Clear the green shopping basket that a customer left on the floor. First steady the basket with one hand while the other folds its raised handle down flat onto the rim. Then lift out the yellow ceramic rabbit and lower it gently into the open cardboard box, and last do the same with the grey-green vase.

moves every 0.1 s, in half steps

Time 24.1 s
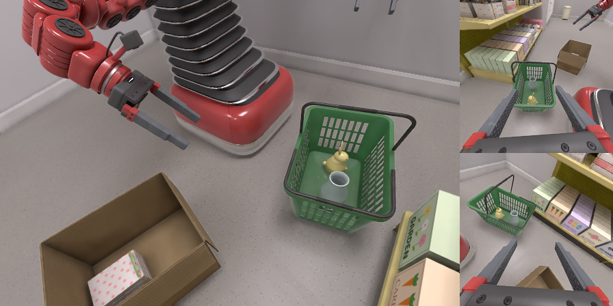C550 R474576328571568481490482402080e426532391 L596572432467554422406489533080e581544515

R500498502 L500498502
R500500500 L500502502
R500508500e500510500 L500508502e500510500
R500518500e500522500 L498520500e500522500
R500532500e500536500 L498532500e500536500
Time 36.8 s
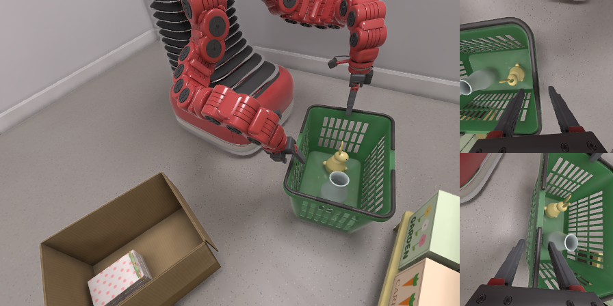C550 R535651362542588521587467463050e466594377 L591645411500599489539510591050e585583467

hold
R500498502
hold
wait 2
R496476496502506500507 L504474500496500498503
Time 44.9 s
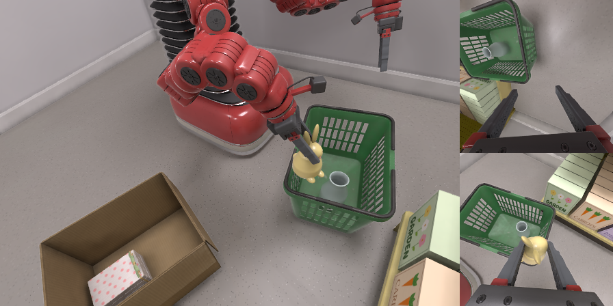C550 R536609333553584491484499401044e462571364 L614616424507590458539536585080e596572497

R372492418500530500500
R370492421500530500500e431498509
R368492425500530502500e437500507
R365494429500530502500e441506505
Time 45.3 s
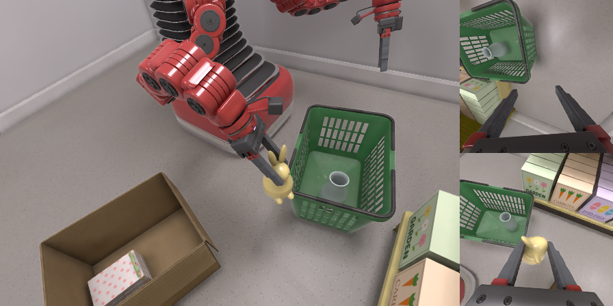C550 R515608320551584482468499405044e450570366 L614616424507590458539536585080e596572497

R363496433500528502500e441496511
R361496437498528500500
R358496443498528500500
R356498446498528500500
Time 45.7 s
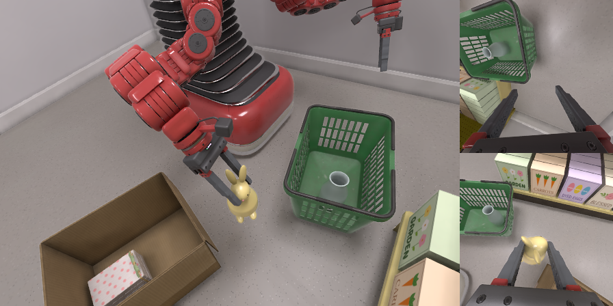C550 R493608309547584475453499411044e441569368 L614616424507590458539536585080e596572497

R355496452498528502500e449498508 Le502500498
R353498456500528502500
R355502462500526502500
R358510469500526500500
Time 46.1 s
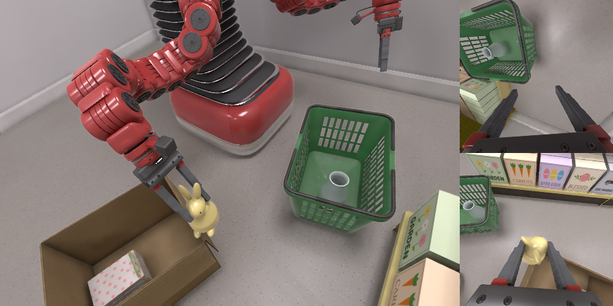C550 R469608302543584468441499419044e433569369 L614616424507590458539536585080e596572497

R372520476500524500500
R395524480498520502500
R433518487500514502500
R468508493
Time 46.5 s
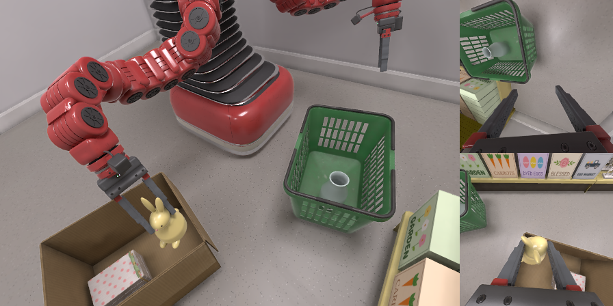C550 R451612298539584463432499427044e428569370 L614616424507590458539536585080e596572497

hold
hold
hold
R500496500
R496496500
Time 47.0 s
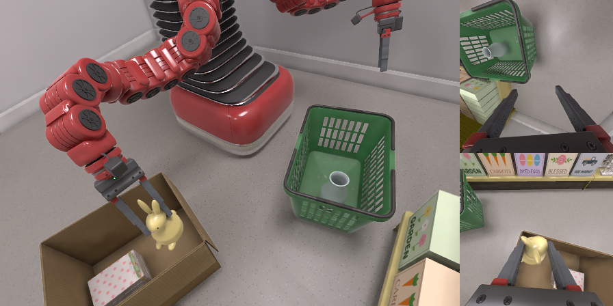C550 R450613298538585463431499428044e428569370 L614616424507590458539536585080e596572497

R476494494498506500500
R455496486498512500500
R431520480498520500500
R422552476500524500500
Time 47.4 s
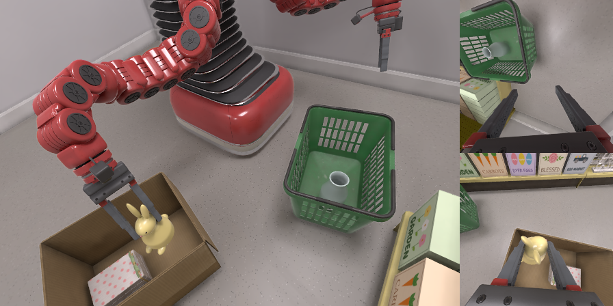C550 R442614295536584459426499433044e427569370 L614616424507590458539536585080e596572497

R431592478500526500500
R449618484502526502500
R469634489500526502500
R485638493500524502500
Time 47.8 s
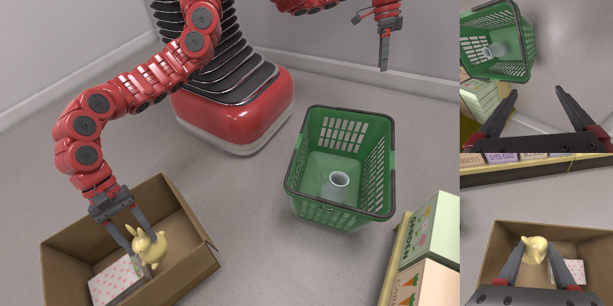C550 R434633292530584455417499444044e429577369 L614616424507590458539536585080e596572497

R490638495500524502500
R496640498500524502500
R500642502500522502500
R502640502500520502500
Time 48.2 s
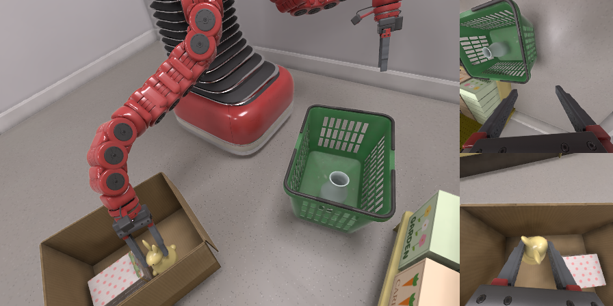C550 R434656291524584452411499455044e435589370 L614616424507590458539536585080e596572497

R504630502500514502500e538558481
R504616500500510502500e532546472
R504588502
R504564504
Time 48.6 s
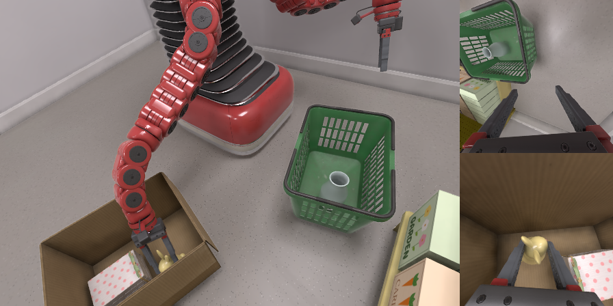C550 R434675291521584450409499460044e440597366 L614616424507590458539536585080e596572497

R502538502
R500524502
R502514502
hold
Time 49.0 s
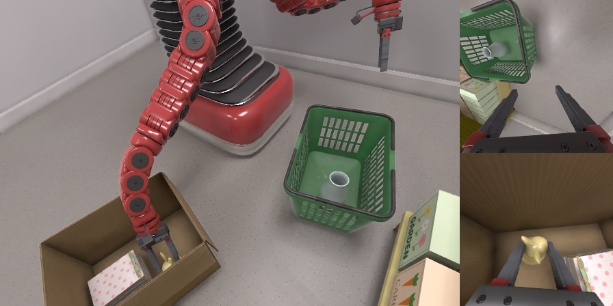C550 R434679291521584450409499460044e441598364 L614616424507590458539536585080e596572497

hold
hold
R500500500500500500526
hold
hold
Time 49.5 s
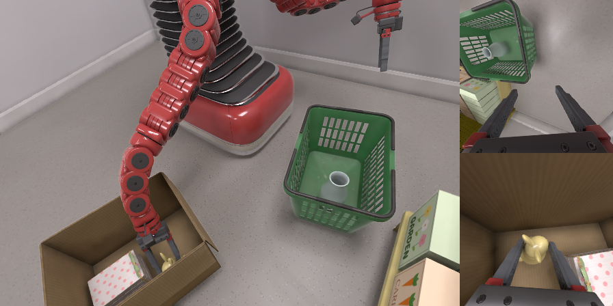C550 R434680292520584451408499460059e441598364 L614616424507590458539536585080e596572497

R500496500500500500500
hold
hold
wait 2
R495474508
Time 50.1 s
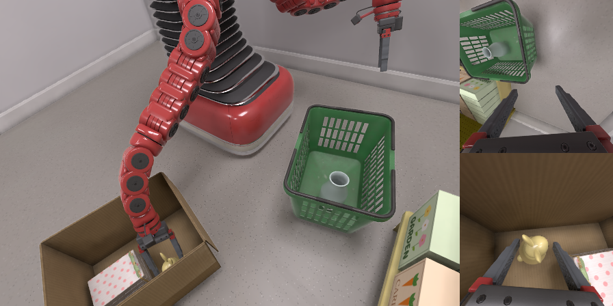C550 R434680292520585451408499460070e441597363 L614616424507590458539536585080e596572497

R493448515
R488410527500498498500
R489386535502496498500
R489370543502492498500
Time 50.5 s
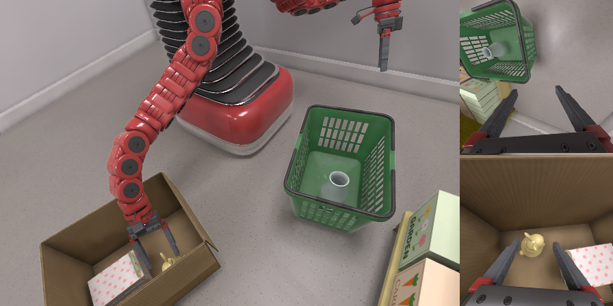C550 R432666295521585451409499459070e437597372 L614616424507590458539536585080e596572497

R490362545502490498500
R490360547502486498500
R496360548502484496500
R516364545504480496500e451446530 Le500500498
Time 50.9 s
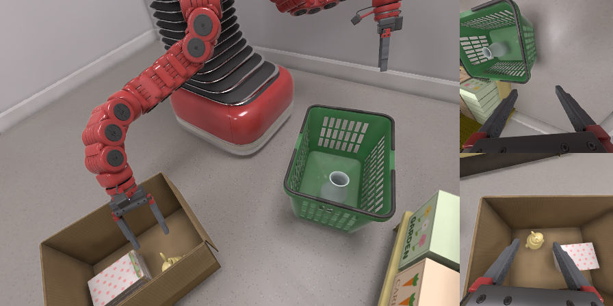C550 R431644303524585453412499453070e428587382 L614616424507590458539536585080e596572497

R541372541504478496503
R578396534504476498500
R606424528502474498505
R631458521502472496500
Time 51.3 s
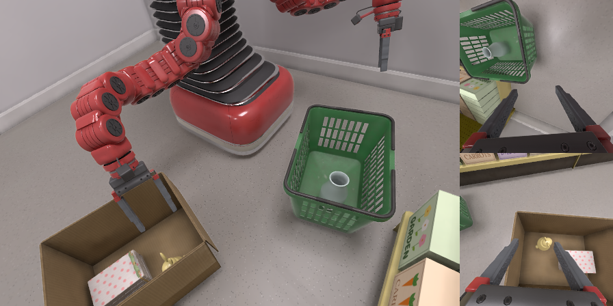C550 R444628308529586458419500442075e424581385 L614616424507590458539536585080e596572497

R643478514502472496500
R649492514502472496500
R651498516502472496503
R649500522502472498500
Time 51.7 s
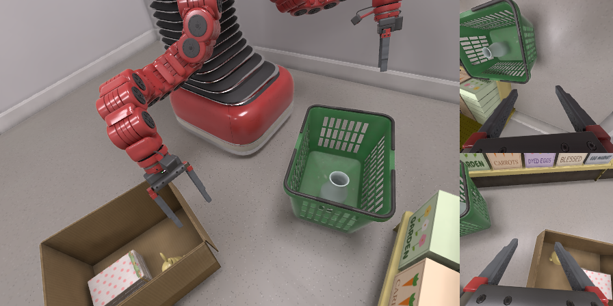C550 R468627310536586464428501430078e431582381 L614616424507590458539536585080e596572497

R649500524500472498500
R646500530500472498500
R646500534500472498500
R645502540500472498500
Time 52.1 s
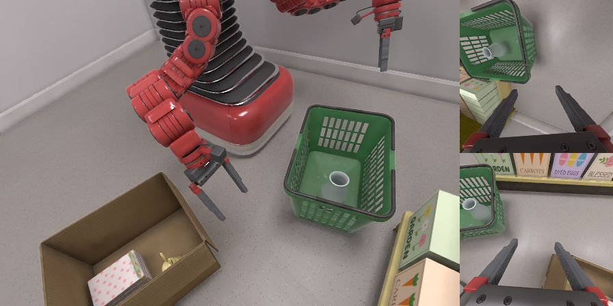C550 R492627315542586470440501420078e441585377 L614616424507590458539536585080e596572497

R643504545500472498500e570514479
R640506551500470500500
R640504555500470500500
R640504559500470500500
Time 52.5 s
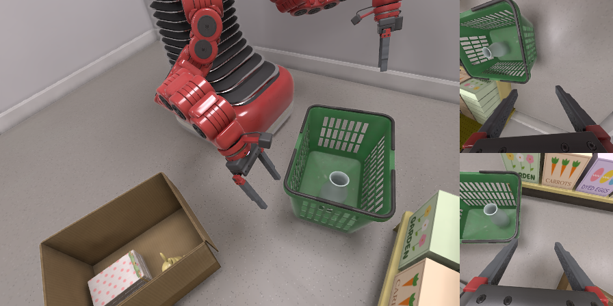C550 R515628323546586478454501411078e453587374 L614616424507590458539536585080e596572497

R635506563500470500500
R633506567502470500500e583512491
R631506571502470500500e583510493
R629508572500472500500e585510497
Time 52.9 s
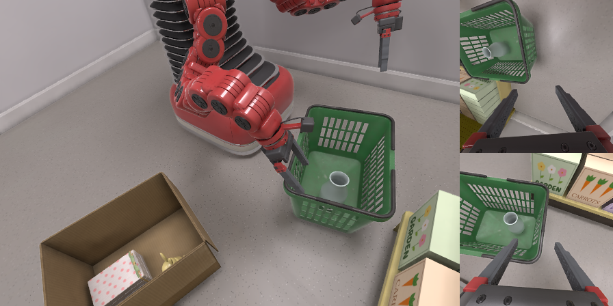C550 R537630334548586486469502405078e467589373 L614616424507590458539536585080e596571497

R626514576500474500500e588514503
R621528574500478502500
R615546569500480502500
R598572558500484504500
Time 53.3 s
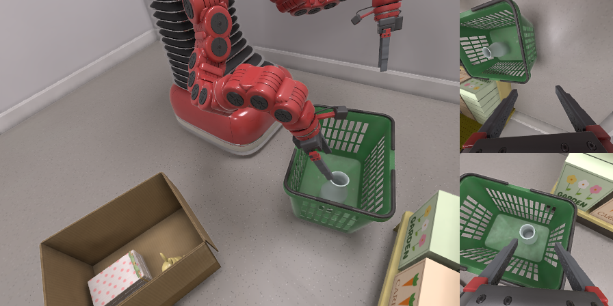C550 R556635345549587492482502402078e482592374 L614616424507590458539536585080e596572497

R581588547498486506500
R556586531498490506500
R533572519
R515542507498496502500
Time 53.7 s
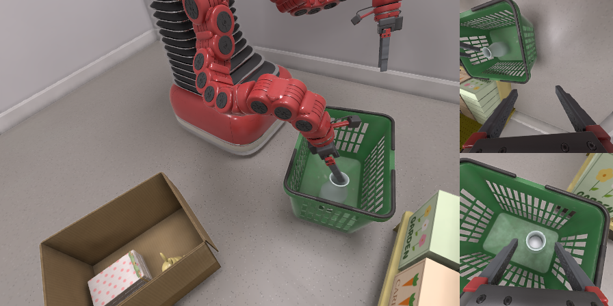C550 R566649350546588495487501401078e492598377 L614616424507590458539536585080e596572497

hold
R500504500
hold
hold
hold
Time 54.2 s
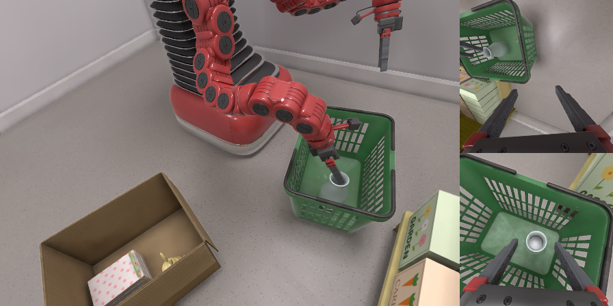C550 R566650350546588495488500401078e492599378 L614616424507590458539536585080e596572497

R504516496
R510534495
R516552495e518516503
R518556497500498500500
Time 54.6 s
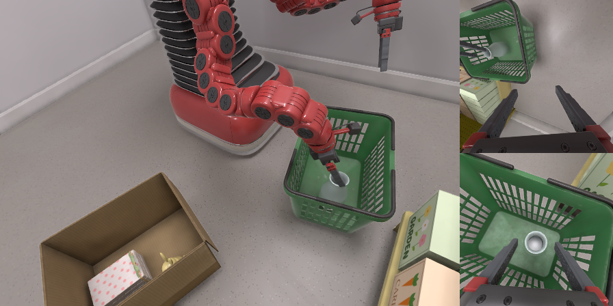C550 R567655350546589495488500401078e494601379 L614616424507590458539536585080e596572497

R518558497
R516556499
R516550499498500500500
R512544501498500502500
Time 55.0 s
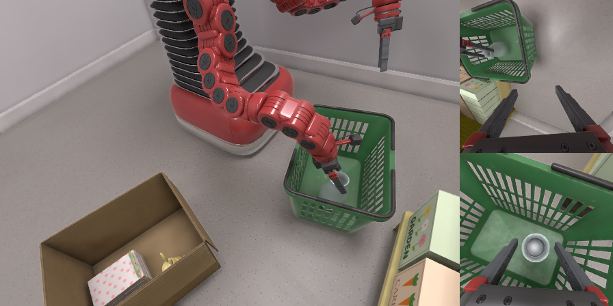C550 R570665350546589496489501401078e497604380 L614616424507590458539536585080e596572497

R508528501
hold
hold
R498498500500500500460
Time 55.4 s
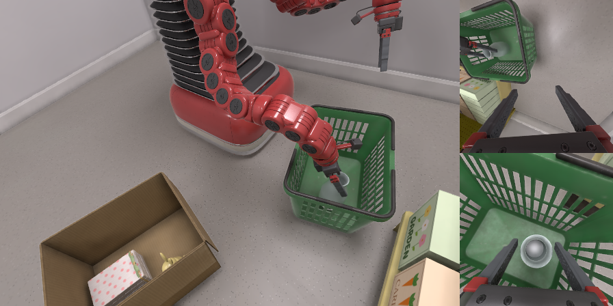C550 R571669350545589495489500401078e499605381 L614616424507590458539536585080e596572497

R498498500500500500460
R498498500500500500460
R500498500500500500460
R500498500500500500490
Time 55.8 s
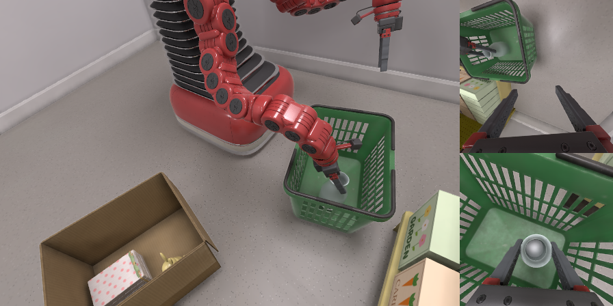C550 R571669350545589495489500401057e499605381 L614616424507590458539536585080e596572497

R500498500500500500490
R500498500500500500490
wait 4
R500474500
R500450500
R502430500
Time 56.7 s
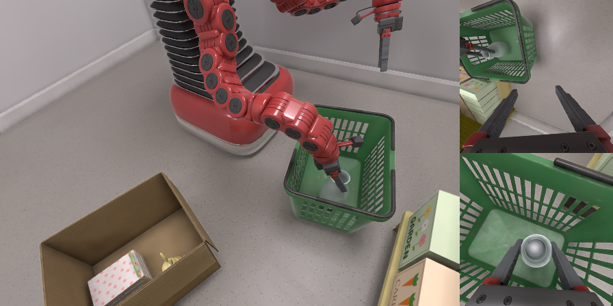C550 R571665350545589495489500401057e499604380 L614616424507590458539536585080e596572497

R500432500
R500450500
R498470498
hold
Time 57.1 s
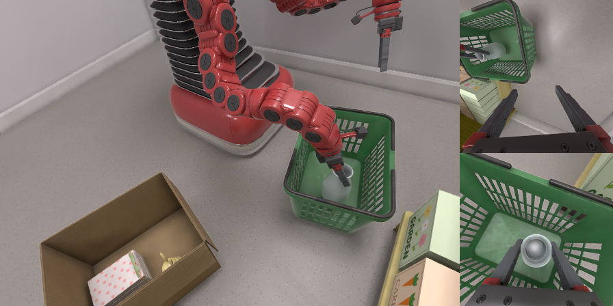C550 R571658349545589495489500401057e498601379 L614616424507590458539536585080e596572497

hold
hold
R507472493
R512448481
R521412468498502498500e523452464
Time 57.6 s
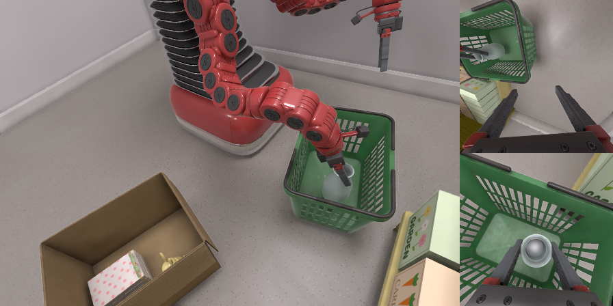C550 R572655349545589496489501401057e499599377 L614616424507590458539536585080e596572497

R528386456
R530368450498504498500
R528362450500506500500
R524358446498510500500
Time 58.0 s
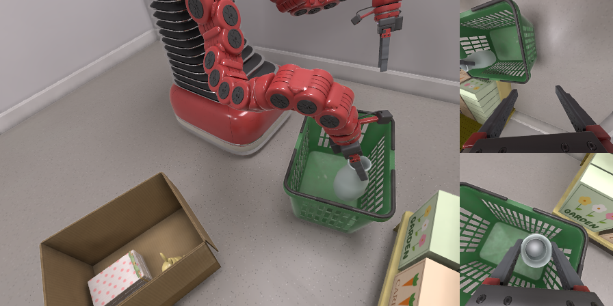C550 R576636341546589495487500401057e504589370 L614616424507590458539536585080e596571497

R512362445498512500500
R491368433498516500500
R468382423500518500500e490410449 Le500500500
R437406415500522500500e459412455 Le500500498
